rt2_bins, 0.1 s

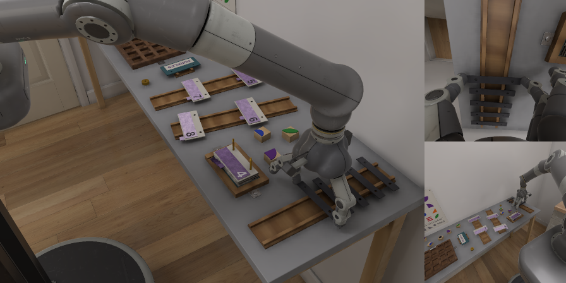R 677 -358 37, -1 1 -100, -16 99 1, 114, tips 0 -72 176, 30 113 166, 0 66 178, -30 110 169. Camera 297 -844 723, 23 72 -66, 93 -36 -7

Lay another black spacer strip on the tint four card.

0 127 130 141 128 128 128 89 128 127 128 128 126 129 128 128 128 128 127 129
